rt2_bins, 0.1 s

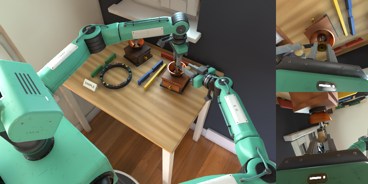R 723 -21 164, 20 96 -21, -98 21 2, 29. L 736 46 163, 0 -1 -100, 55 84 -1, 26. Base. Camera 90 -375 908, 40 47 -79, 67 -74 -9

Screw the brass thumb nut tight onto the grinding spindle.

0 128 128 128 128 128 128 187 128 128 128 128 128 128 255 128 128 128
